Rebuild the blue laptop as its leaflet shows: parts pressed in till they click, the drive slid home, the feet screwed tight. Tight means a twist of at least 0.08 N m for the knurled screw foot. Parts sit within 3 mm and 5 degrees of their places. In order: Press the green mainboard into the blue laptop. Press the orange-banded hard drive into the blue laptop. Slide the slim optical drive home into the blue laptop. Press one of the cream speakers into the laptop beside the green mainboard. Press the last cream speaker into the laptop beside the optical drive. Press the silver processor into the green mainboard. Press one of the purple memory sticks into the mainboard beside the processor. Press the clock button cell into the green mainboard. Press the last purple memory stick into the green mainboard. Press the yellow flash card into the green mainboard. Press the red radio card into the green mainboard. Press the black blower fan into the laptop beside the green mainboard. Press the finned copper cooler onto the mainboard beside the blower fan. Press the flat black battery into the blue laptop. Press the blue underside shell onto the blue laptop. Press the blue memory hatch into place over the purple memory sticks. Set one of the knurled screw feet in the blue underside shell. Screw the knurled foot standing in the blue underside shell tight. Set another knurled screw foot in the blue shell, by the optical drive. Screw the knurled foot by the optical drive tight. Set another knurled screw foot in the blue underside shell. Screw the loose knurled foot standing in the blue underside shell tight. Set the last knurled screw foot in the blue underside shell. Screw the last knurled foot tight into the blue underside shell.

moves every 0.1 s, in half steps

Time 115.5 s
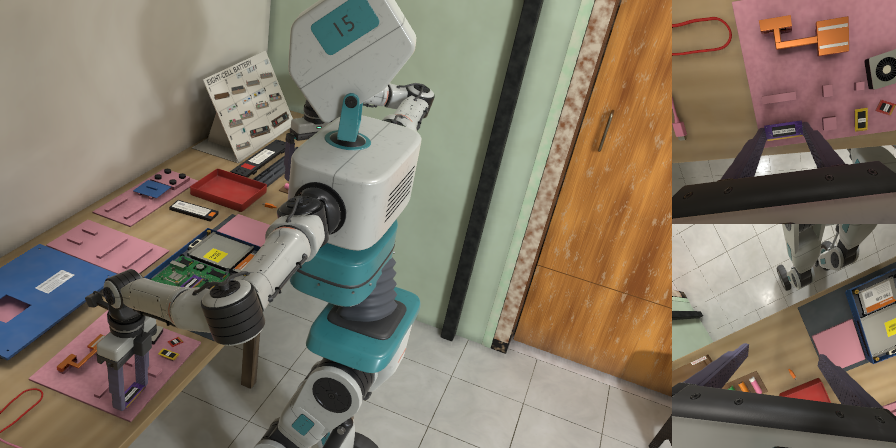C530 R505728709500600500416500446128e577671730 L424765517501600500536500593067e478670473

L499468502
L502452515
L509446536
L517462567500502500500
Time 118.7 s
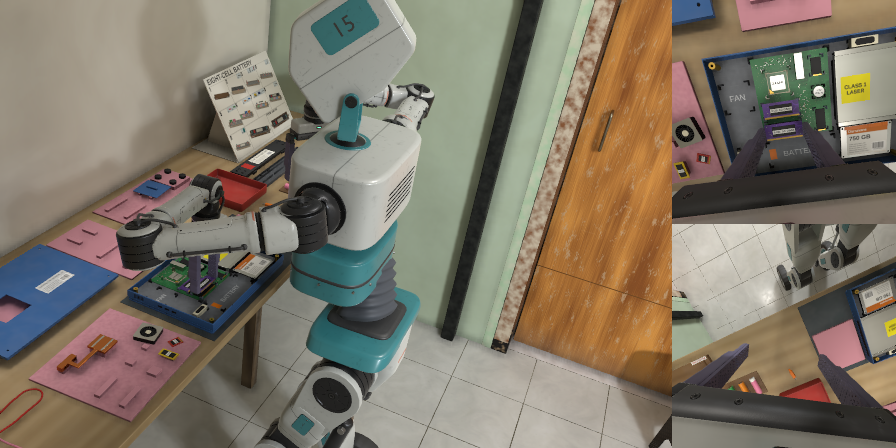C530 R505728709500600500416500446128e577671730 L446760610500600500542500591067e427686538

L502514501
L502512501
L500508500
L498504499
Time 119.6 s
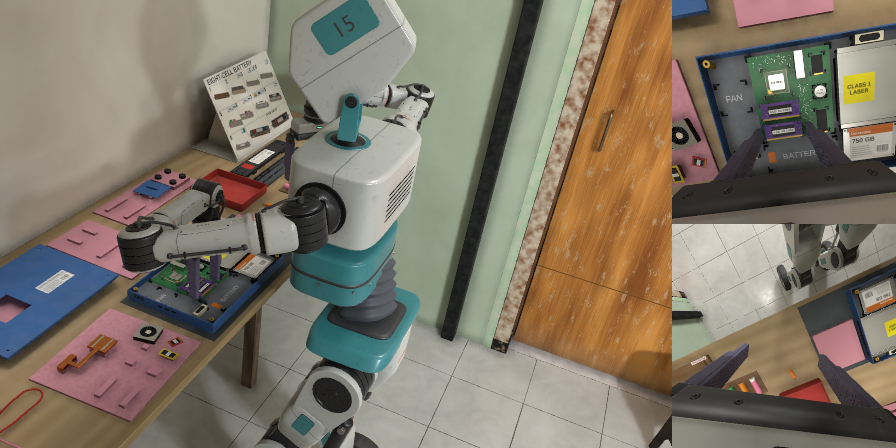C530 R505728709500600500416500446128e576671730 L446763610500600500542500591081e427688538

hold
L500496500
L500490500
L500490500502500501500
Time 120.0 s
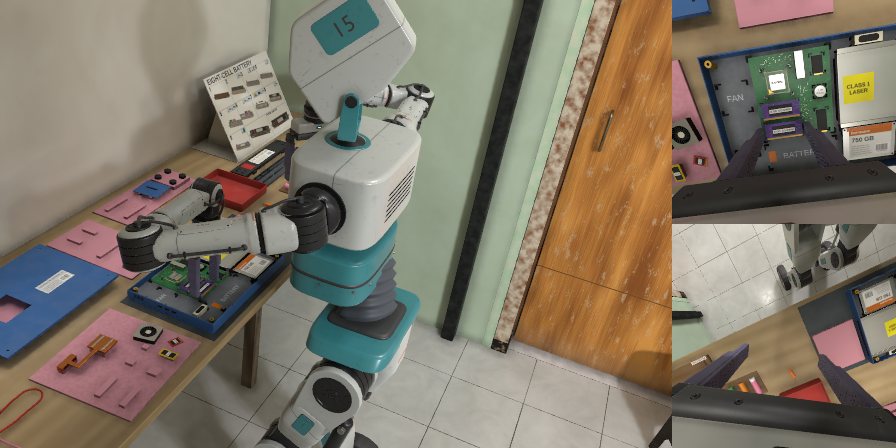C530 R505728709500600500416500446128e576671730 L446762610500600500542500591074e427687538

L500494500
hold
hold
L500500500499500502460
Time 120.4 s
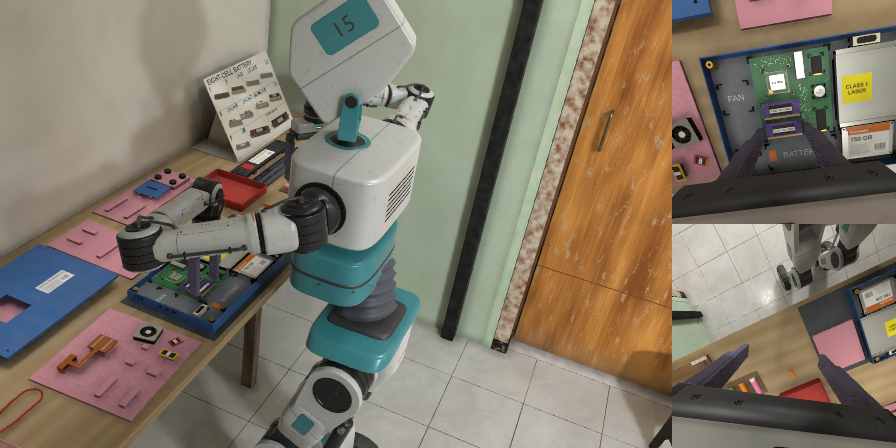C530 R505728709500600500416500446128e576671730 L446762610500600501542499591074e427687537

L500500500499500502460
L500500500500500500460
hold
L500500500500500500475
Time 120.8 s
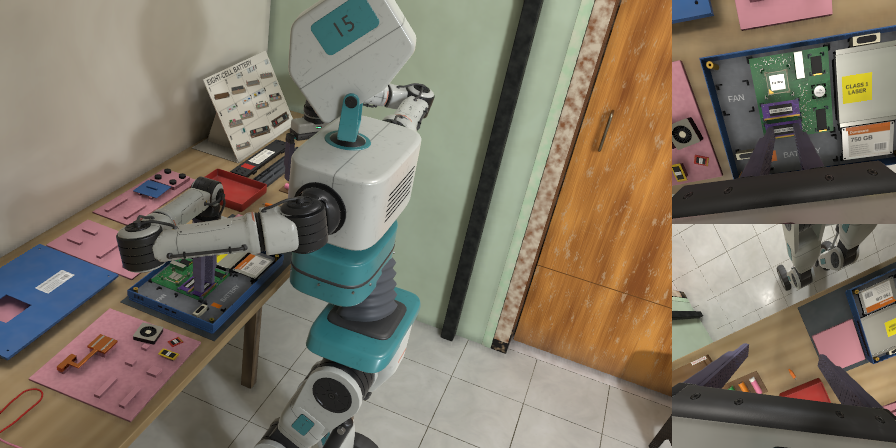C530 R505728709500600500416500446128e576671730 L446762610499600501542500591034e427687537

hold
hold
L500504500
L500508500
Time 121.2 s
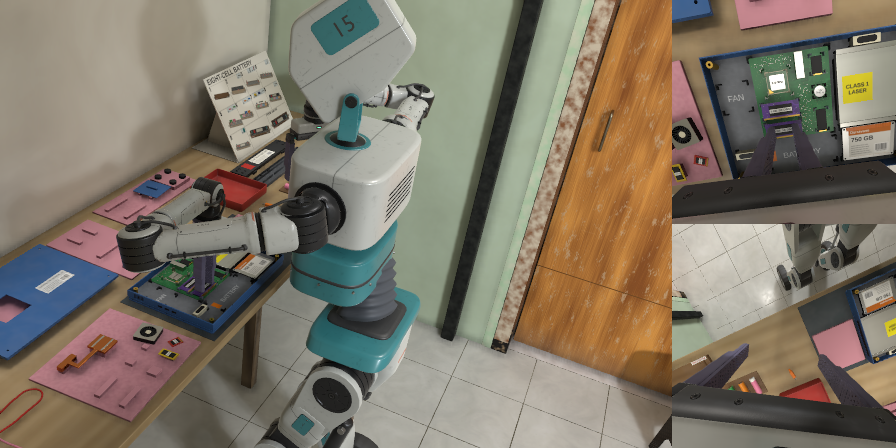C530 R505728709500600500416500446128e576671730 L446762610499600501542500591031e427687537

L500510500
L500508500
L500506500
L500506500
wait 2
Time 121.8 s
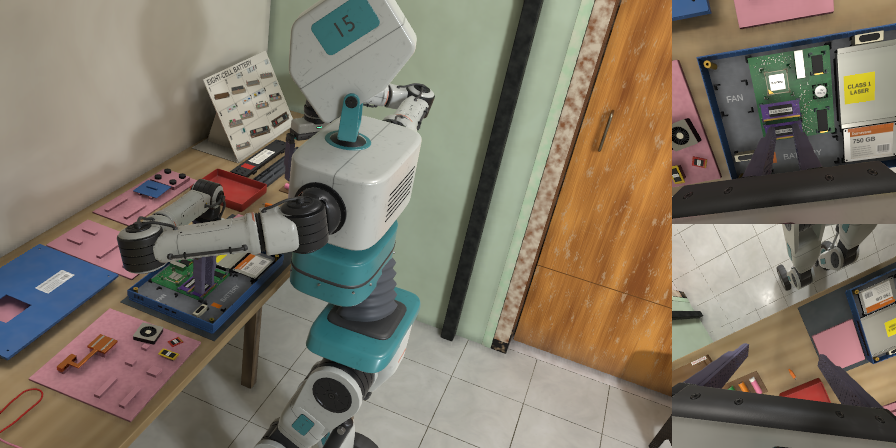C530 R505728709500600500416500446128e576671730 L446763610499600501542500591031e427688538

L500488500
L499470496
L496452478
L492446452500498500504
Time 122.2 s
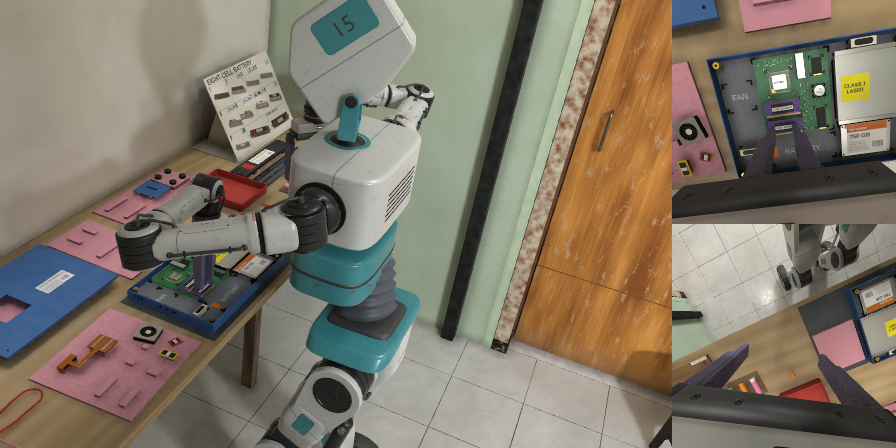C530 R505728709500600500416500446128e577671730 L446757608499600501542500591031e427685535

L488462416
L483482388500498500500
L480494374e554474363
L481500372498498499500
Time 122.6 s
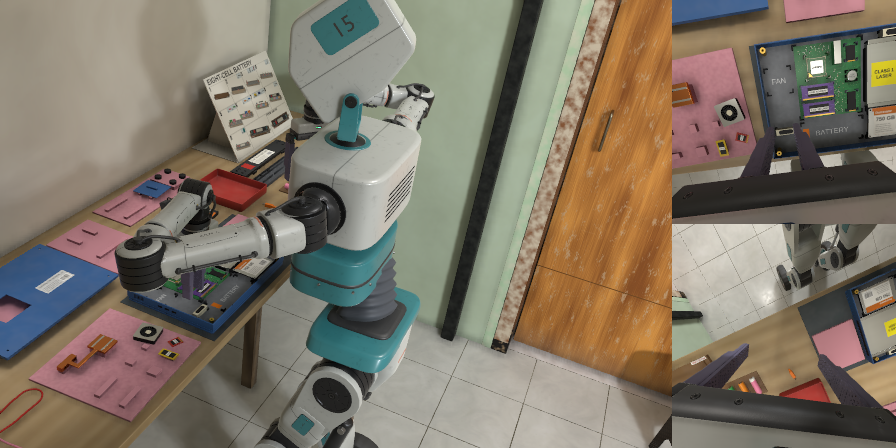C530 R505728709500600500416499446128e577671730 L442752586499600502540499591035e434679510

L480500374498496499500
L481502379
L482504391498498499500
L486510409498498499500
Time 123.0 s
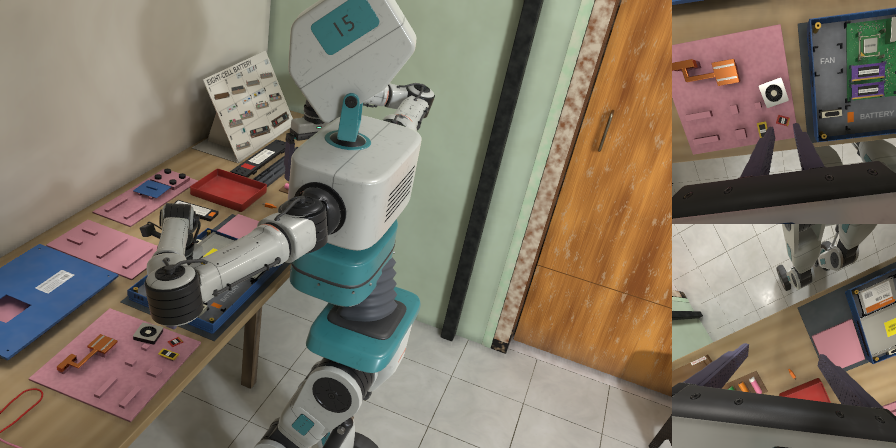C530 R505728709500600500416499446128e577670730 L438752560499600501539499592035e454675486

L489524435498498499500
L493534459
L498534479
L500526492
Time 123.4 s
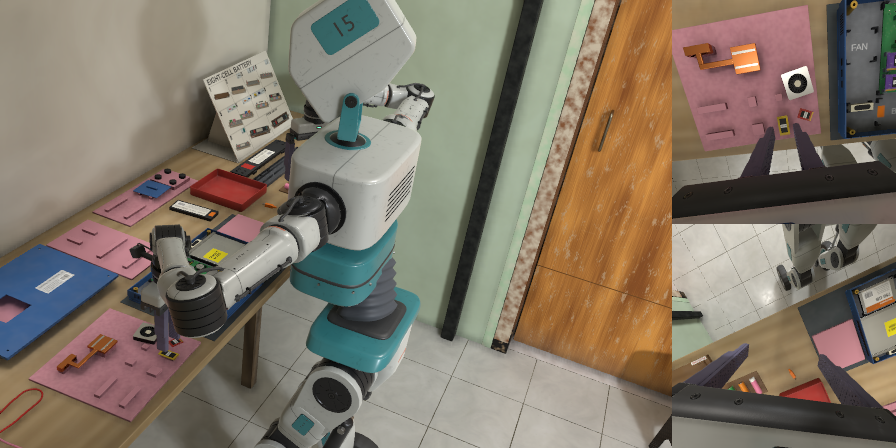C530 R505728709500600500416500446128e577670730 L436758550500600501538499593035e462674480

L500514500
hold
hold
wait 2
L500504500500498500500
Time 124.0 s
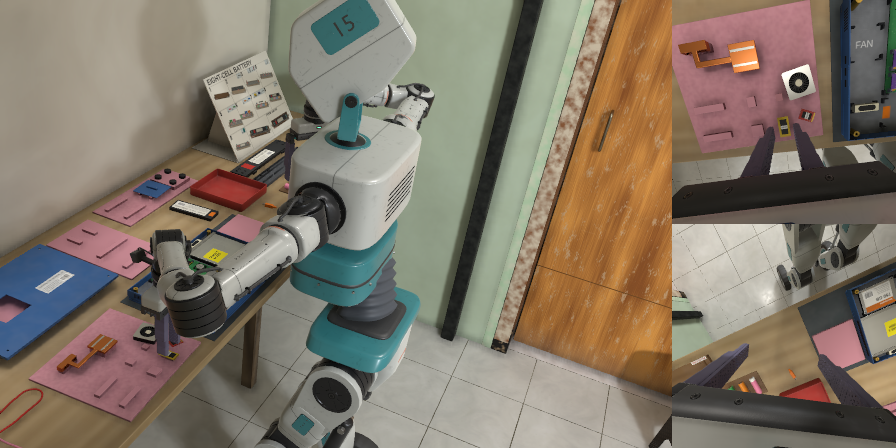C530 R505728709500600500416500446128e577670730 L436760549499600501538500593035e462675481

L499512502
L499518502498498499500
L500518500
L500516500
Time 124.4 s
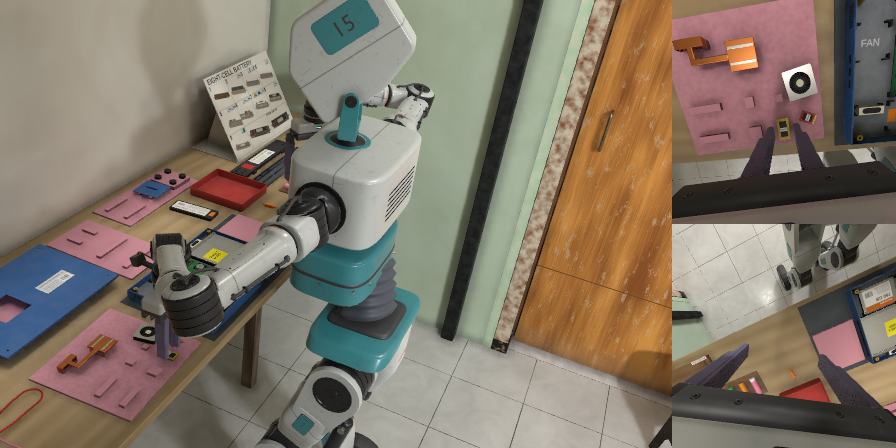C530 R505728709500600500416500446128e577670730 L436763550500600500537500593035e460676482

L498514499
L498508499
L500504500502500501476
hold
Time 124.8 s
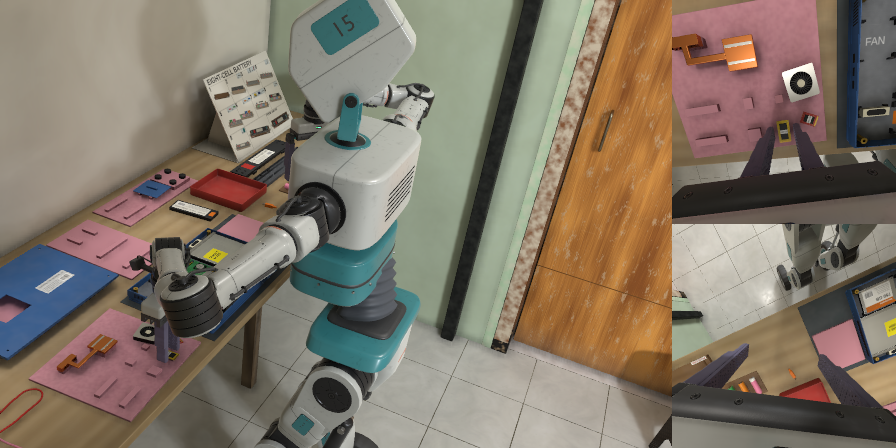C530 R505728709500600500416500446128e577670730 L436765550499600500537500593035e460676482

hold
hold
hold
hold
L500498500
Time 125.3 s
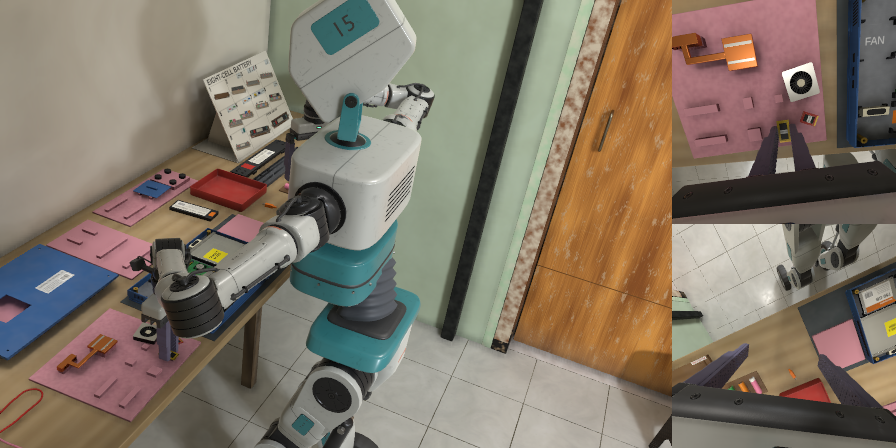C530 R505728709500600500416500446128e577670730 L436765550499600501537500593021e461676482

L500484500
L499468502
L503454513
L506448531
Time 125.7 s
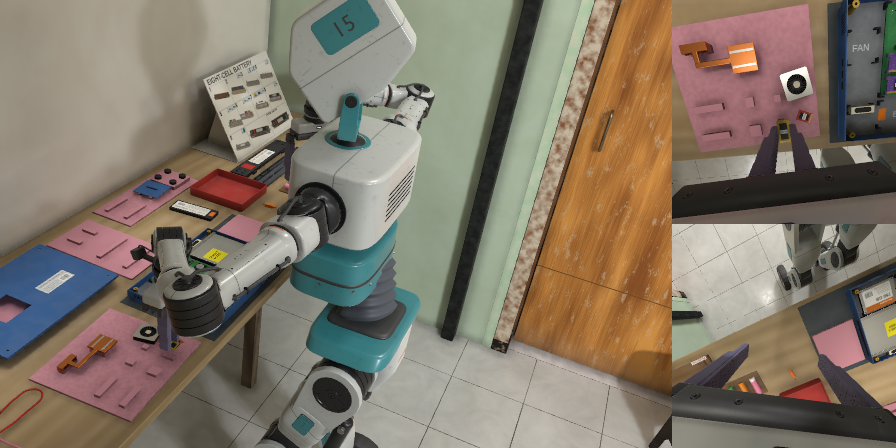C530 R505728709500600500416500446128e577670730 L437757552499600501537500593021e461675481

L511460565499502498500
L517482596e413516569
L521496612500502500500e404518592
L522498616502502501500e411518604
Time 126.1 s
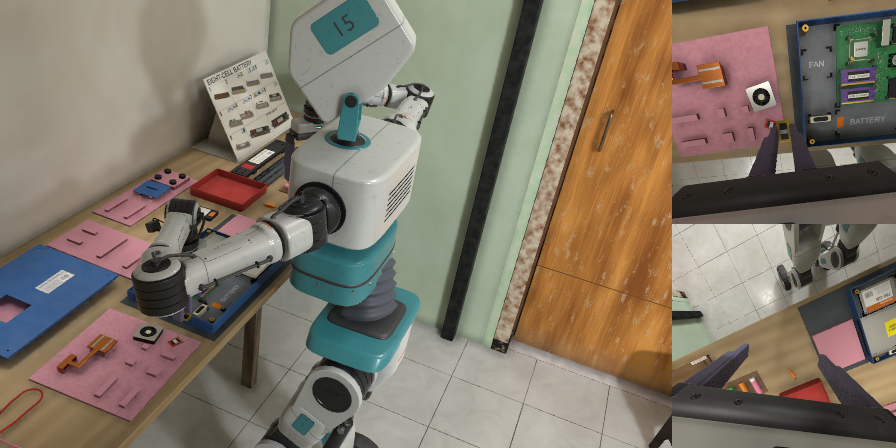C530 R505728709500600500416500446128e576670730 L441754573500600500538500593021e445678495

L522500618502504501500e420516611
L524500618
L524500618502502501500
L522500616502502501500
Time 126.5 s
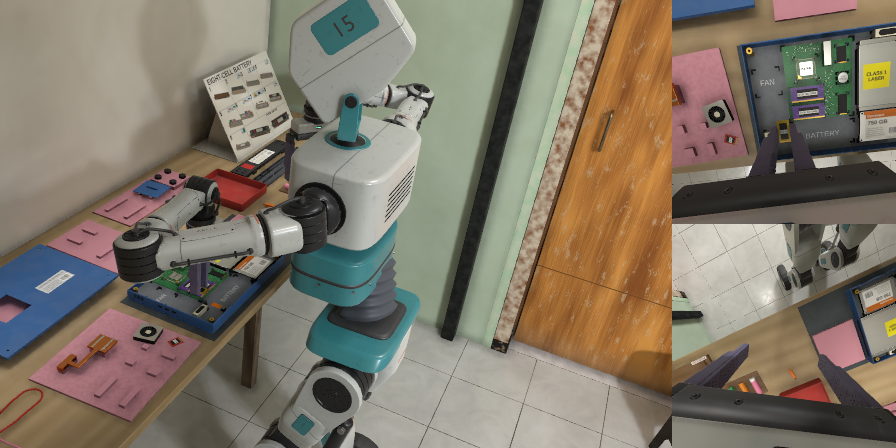C530 R505728709500600500416500446128e576671730 L446754598500600500540500592021e429682522

L521500612502504501500
L521500605
L518502592
L516504579502502501500
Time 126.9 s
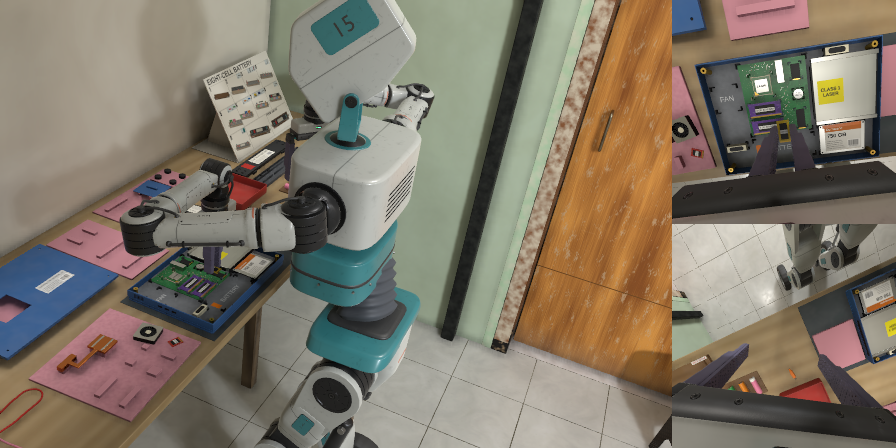C530 R505728709500600500416500446128e576671730 L450754620499600500541501591021e426684547

L511512559e502500554
L507520541e504504538
L502522521
L501520504502502501500
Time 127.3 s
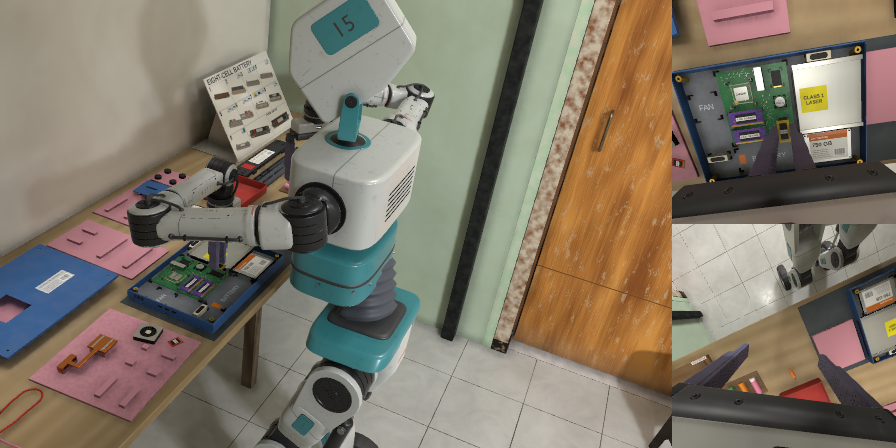C530 R505728709500600500416500446128e576671730 L451758628499600500542500591021e427686557

L500512500
hold
hold
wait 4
L500504500499498498500
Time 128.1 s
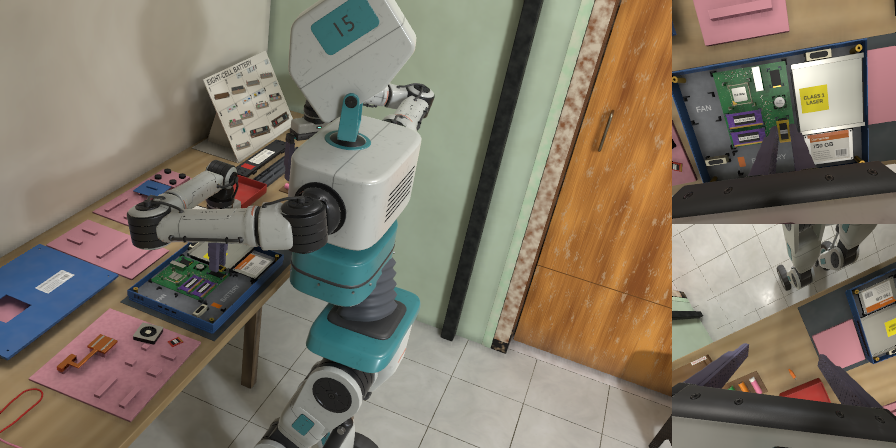C530 R505728709500600500416500446128e577671730 L451759628499600501542500591021e427687556

L498510499499496498500
L500514500
L500516500
L500514500
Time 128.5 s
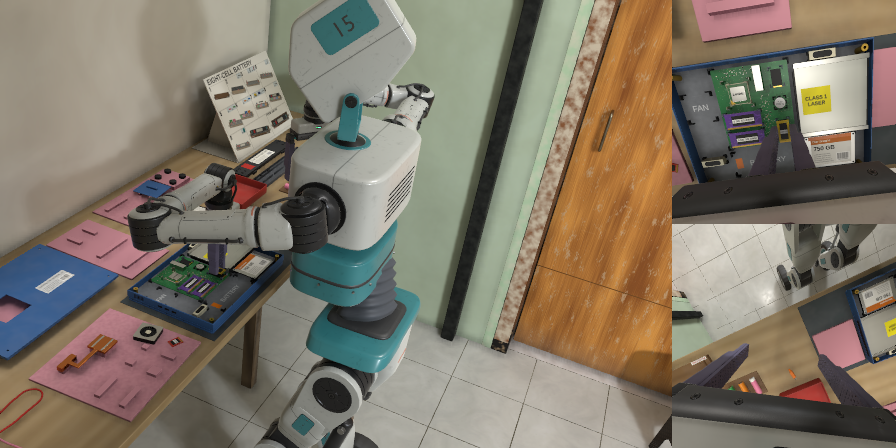C530 R505728709500600500416500446128e577671730 L451762628500600500541500591021e427688556

L500512500
L500510500
L500508500
hold
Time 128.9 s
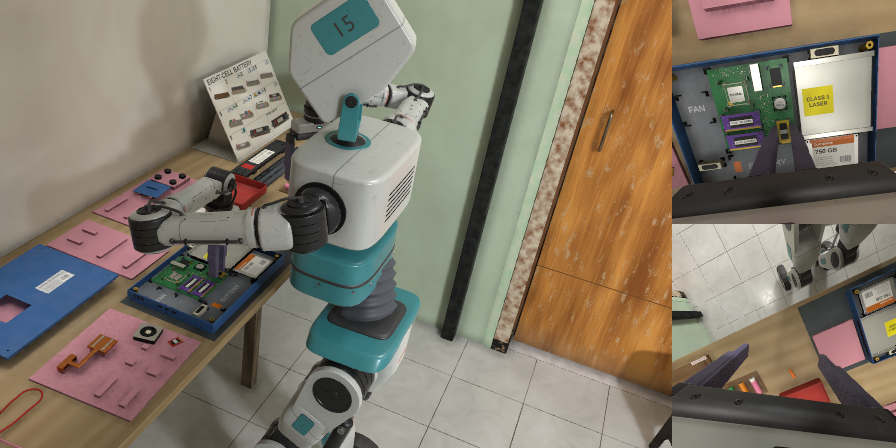C530 R505728709500600500416500446128e577671730 L451764628500600500541500591021e427689556

L500504500
hold
hold
L500500500
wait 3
L500500500500500500514
L500500500500500500507
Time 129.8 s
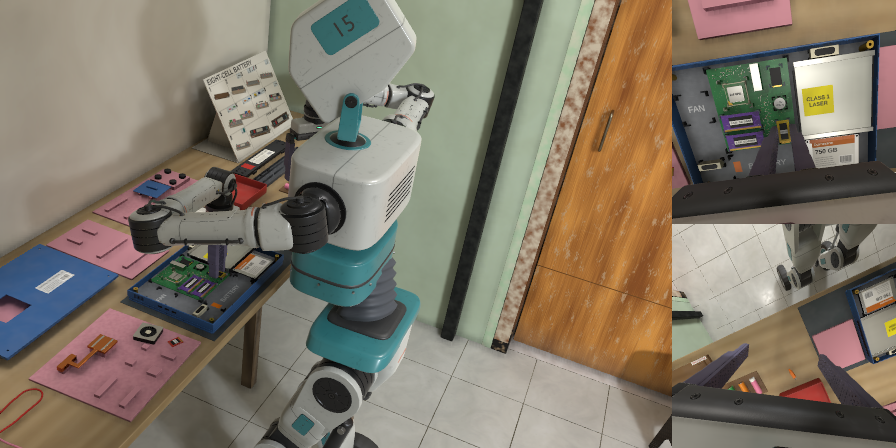C530 R505728709500600500416500446128e577671730 L451764628500600500541500591021e427689557

hold
hold
hold
hold
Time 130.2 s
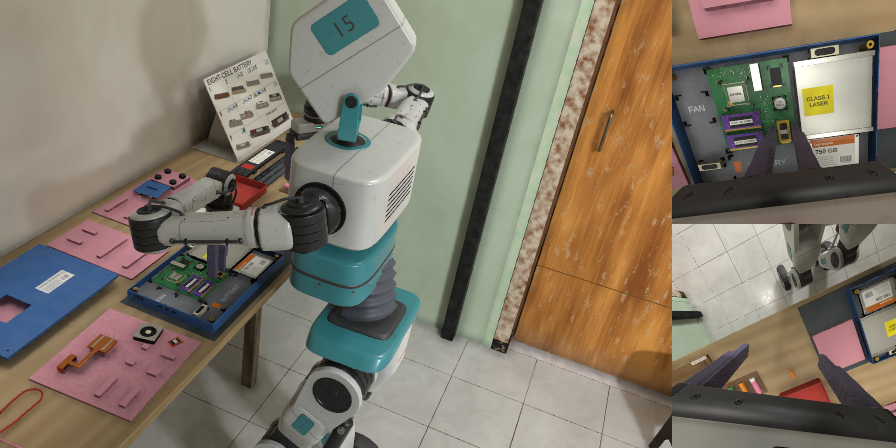C530 R505728709500600500416500446128e577671730 L451764628500600500541500591028e427689557

L500496500
L500482500
L497466495
L495450480500502500500
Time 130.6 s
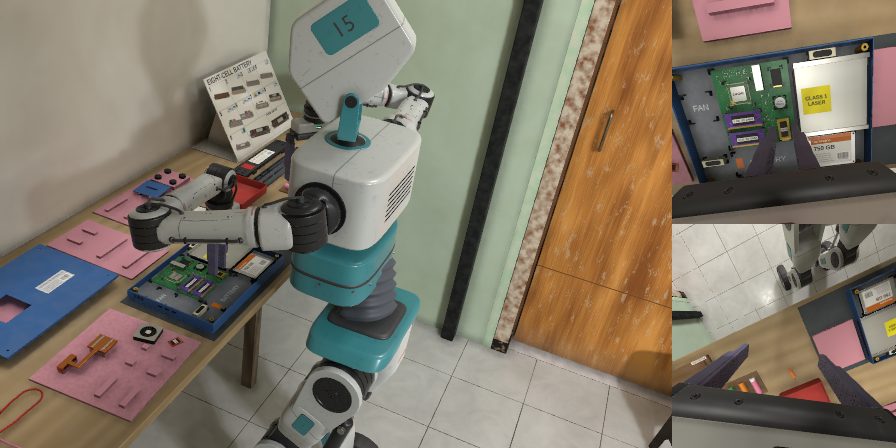C530 R505728709500600500416500446128e577671730 L451760627500600500541500591028e427687556

L491448456500508500514
L482464422500514500500
L479484397500520500500
L476494384500522500500
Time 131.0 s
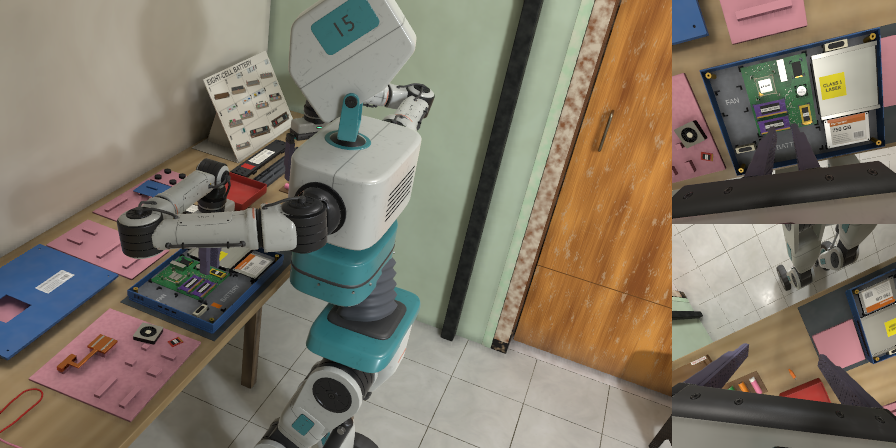C530 R505728709500600500416500446128e577671730 L448752612500600501550499587028e426682539

L474498381498522499500
L475502379498522499500
L476502382498520499500
L477502386500520500500
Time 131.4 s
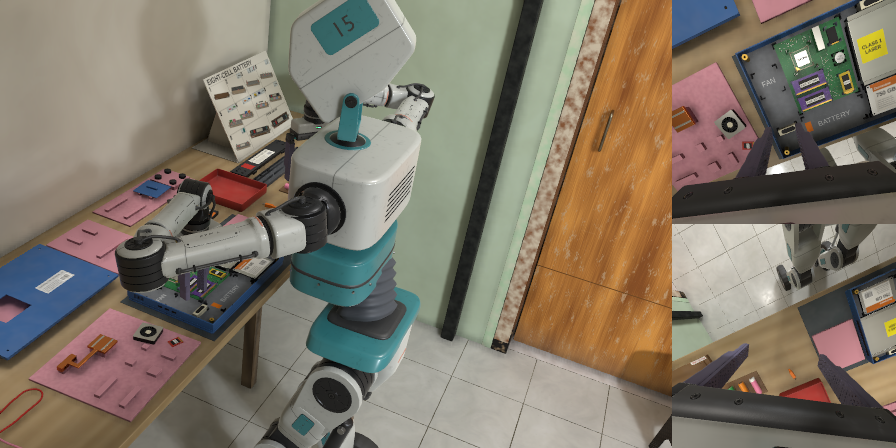C530 R505728709500600500416499446128e577671730 L442752586500600501563499578042e434680510

L479504397500520500500
L481510410498516499500
L487518428498512499500
L490528452498508499500
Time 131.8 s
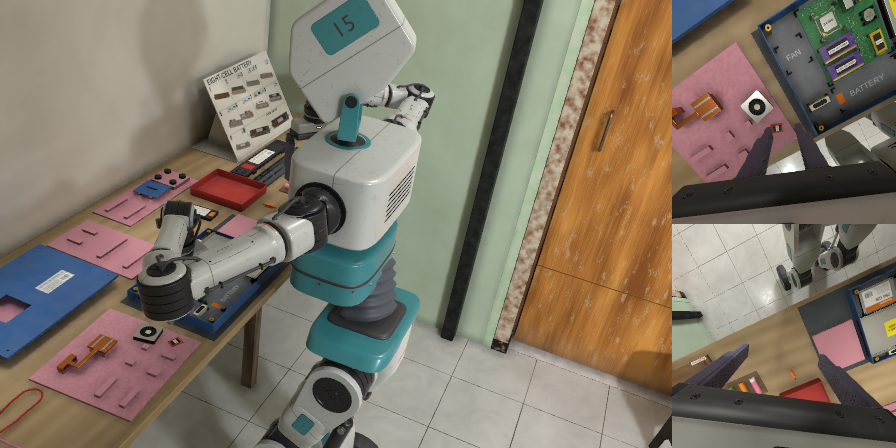C530 R505728709500600500416499446128e577671730 L438754566500600502572499569042e449677491

L495534474498504499500
L496530491
L499520498
L500510500
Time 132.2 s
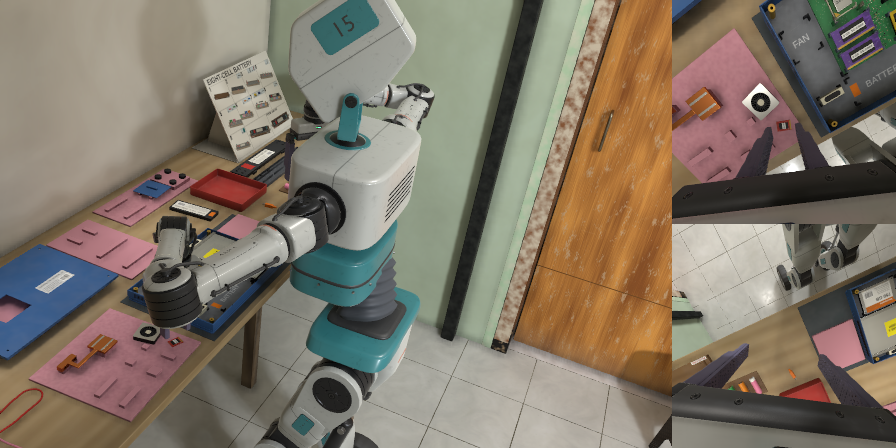C530 R505728709500600500416500446128e577671730 L437760562500600501574499568042e451678489

hold
hold
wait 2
L500504500
L500512500498500501500e492498508
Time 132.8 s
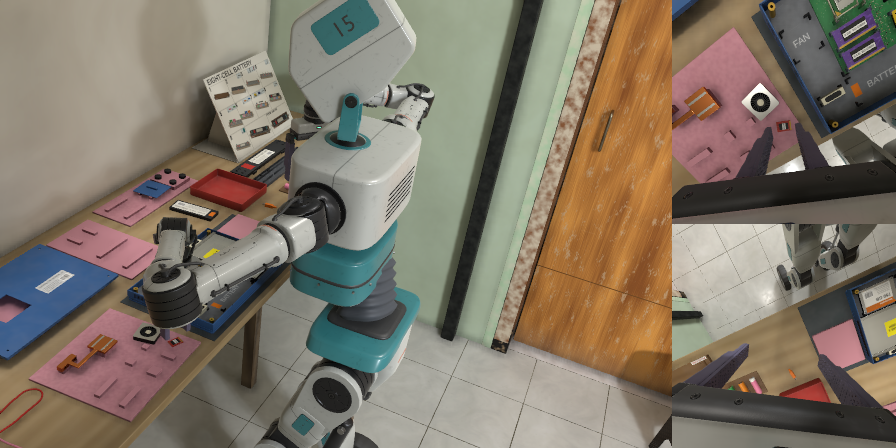C530 R505728709500600500416500446128e577671730 L438761562500600501574499568042e451679489

L500522500
L498526501
L500524500
L500518500
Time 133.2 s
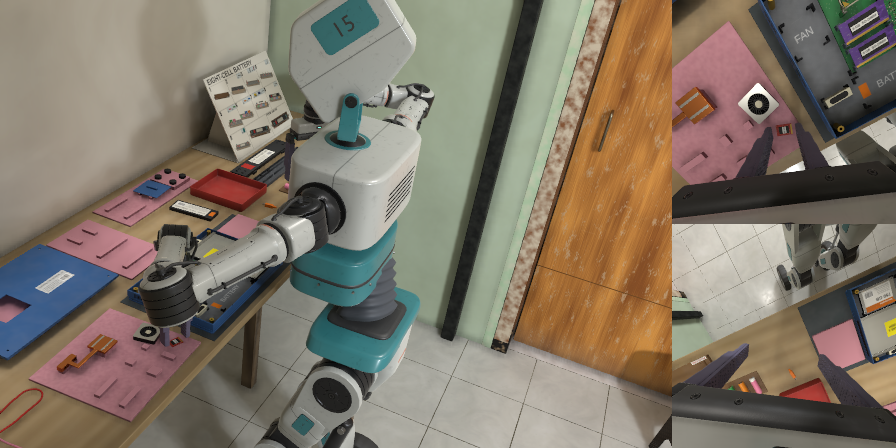C530 R505728709500600500416500446128e576671730 L437766562500600500574500568042e449679491

L500512500
L500506500500500500476
hold
hold
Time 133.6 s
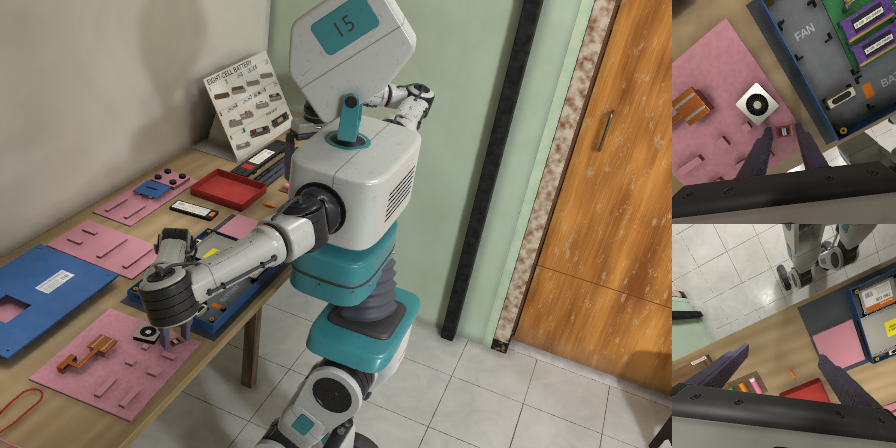C530 R505728709500600500416500446128e576671730 L437767562500600500574500568042e449680491

hold
hold
hold
L500498500
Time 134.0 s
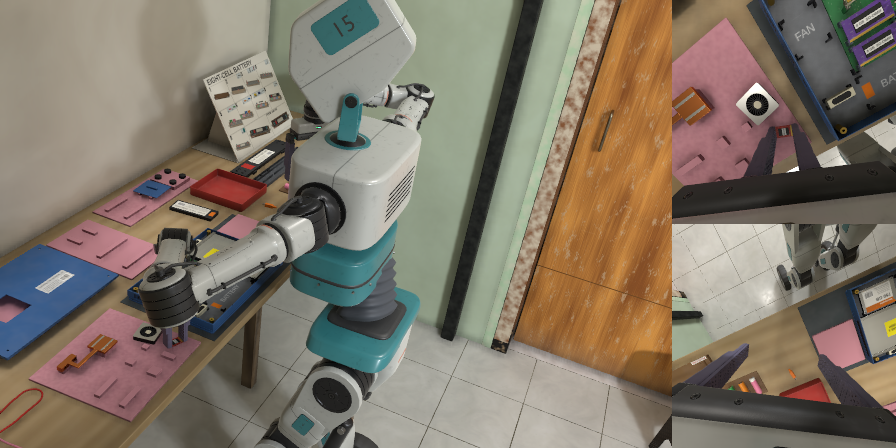C530 R505728709500600500416500446128e576671730 L437767562500600500573500568029e449680491

L500484500
L500468500
L500450506500502500500
L499440518500508500500
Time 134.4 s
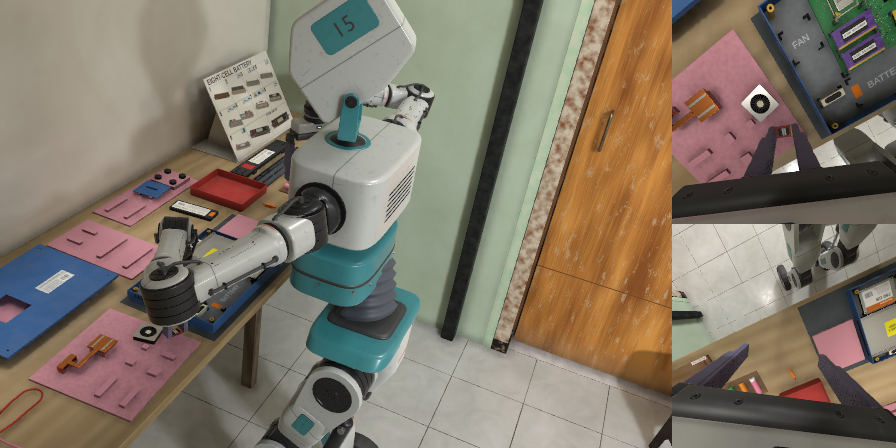C530 R505728709500600500416500446128e576671730 L437759563499600500574500567029e450678490

L493452554500524500500
L490474591500540500500
L486490610500550500500e422506603
L487498617500552500500e430506612
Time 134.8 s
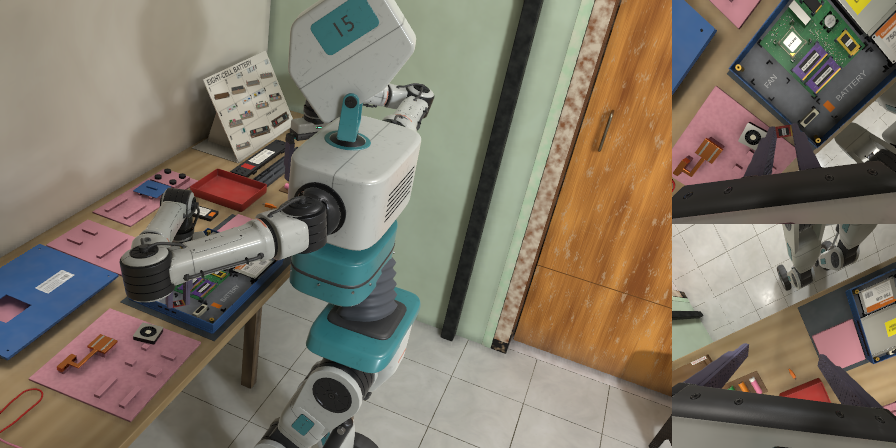C530 R505728709500600500416500446128e576671730 L435754583500600500591500541029e437679505

L487498617502552501500e444508613
L487500617502552499500e456504615
L487500617502552499500
L487500617502552501500
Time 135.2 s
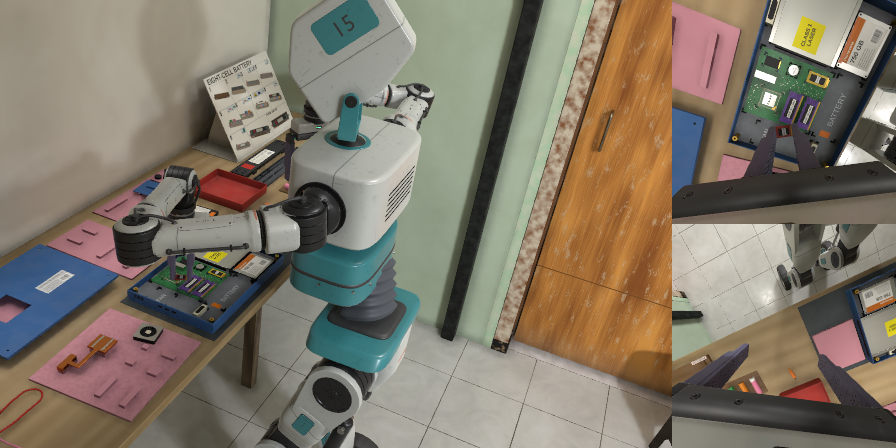C530 R505728709500600500416500446128e576670730 L432754609501600500600499502029e427679531

L488500611504550501500
L489500603504546501500
L488502590502540501500
L489504578501534502500
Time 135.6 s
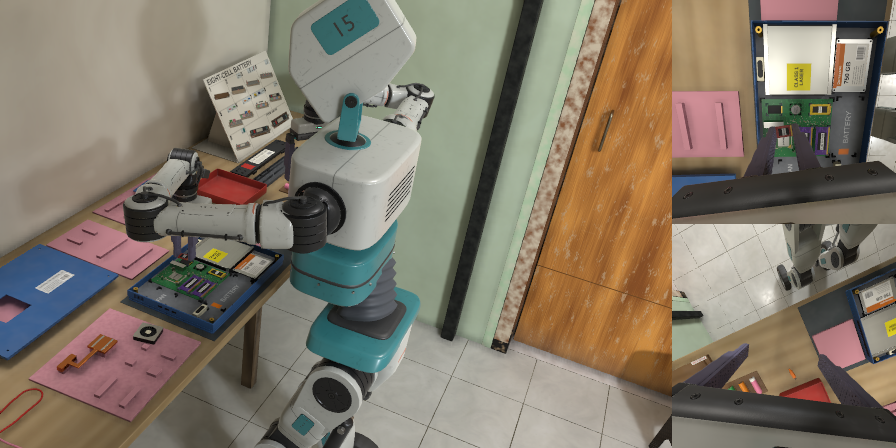C530 R505728709500600500416500446128e576670730 L430754630502600500595498469029e426680554

L492512558501526502500
L494522538502518501500
L495524519502510501500
L498520506
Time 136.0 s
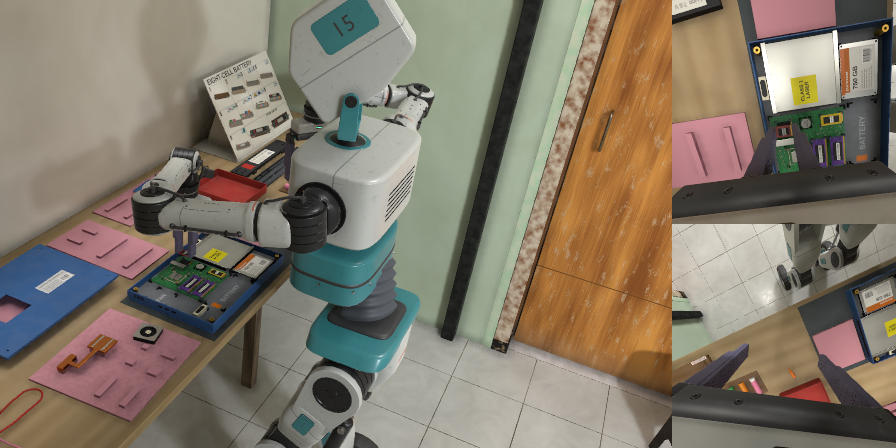C530 R505728709500600500416500446128e576670730 L429758638501600500591499458029e427682563

L500510500
hold
hold
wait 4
L498506499
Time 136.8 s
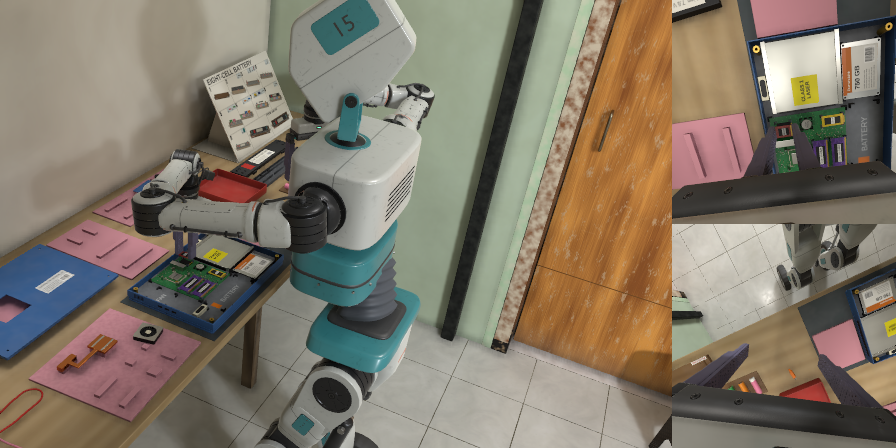C530 R505728709500600500416500446128e577670730 L429759638501600500591500458029e427683563

L499512502500498500500
L499514502
L500514500
L500514500
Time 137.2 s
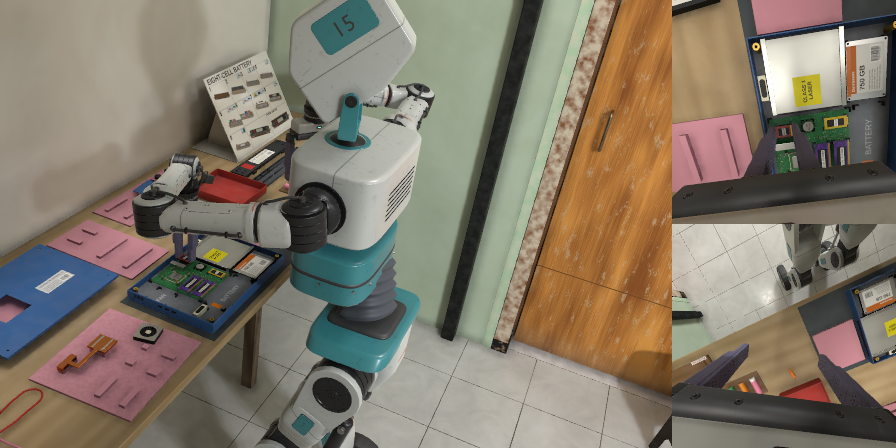C530 R505728709500600500416500446128e577670730 L429762638501600500591499459029e428684563

L500512500499500502500
L500508500
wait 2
L500502500500500500515
L500502500500500500507
hold
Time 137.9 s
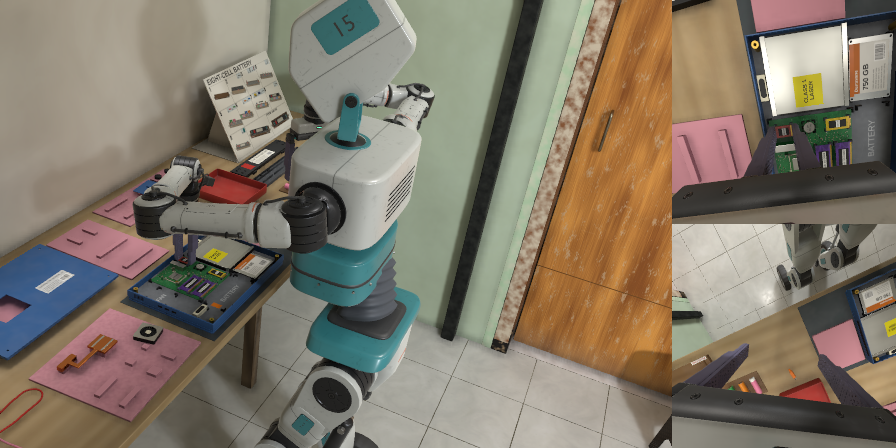C530 R505728709500600500416500446128e577670730 L429763638500600500591500459029e428685563

hold
hold
hold
hold
L500494500
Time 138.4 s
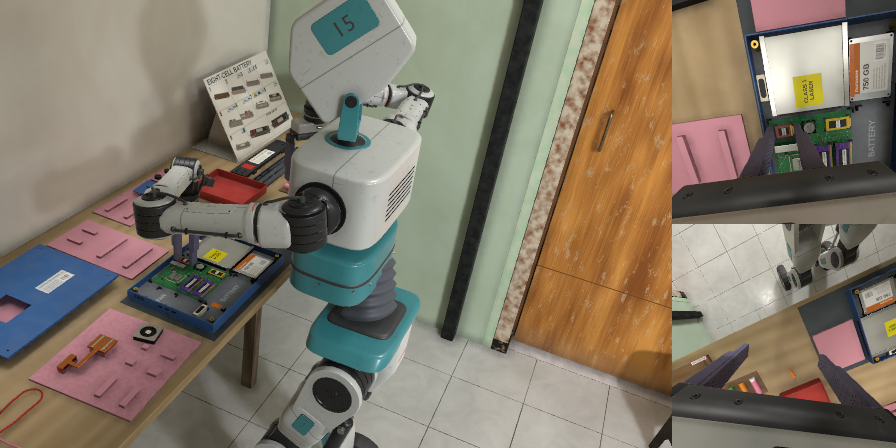C530 R505728709500600500416500446128e577670730 L429763638500600500591500459036e428685563

L500490500
L500490500501500498500
L500494500
hold
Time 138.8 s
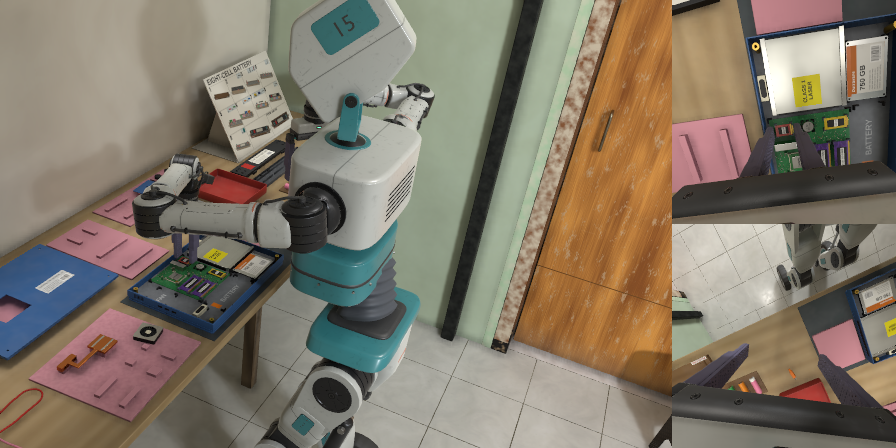C530 R505728709500600500416500446128e577670730 L429762638501600500591499459036e428684563

hold
L500500500500500500471
hold
hold
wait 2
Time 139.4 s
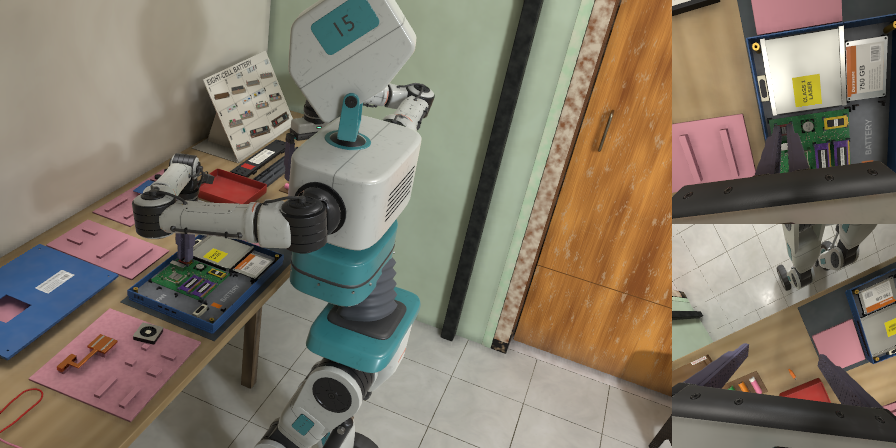C530 R505728709500600500416500446128e577670730 L429762638501600500591499459004e428684563

hold
L500502500
L500506500
L500510500
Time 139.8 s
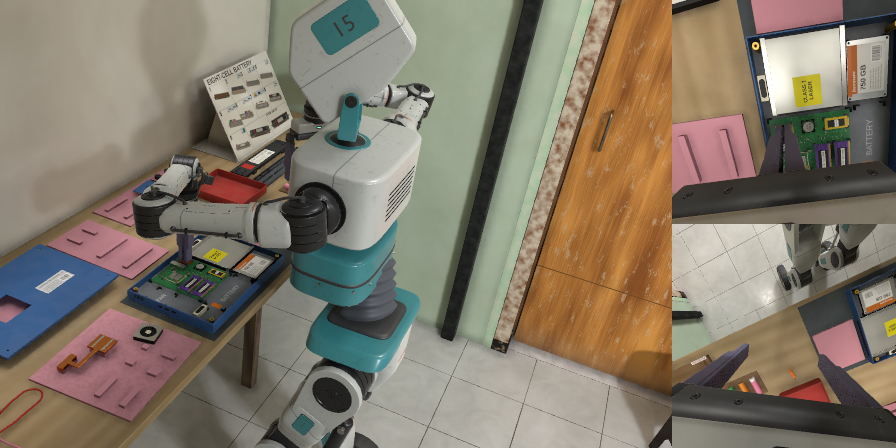C530 R505728709500600500416500446128e577670730 L429762638501600500591499459004e428684563

L500510500
L500506500
L500506500
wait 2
L500490500
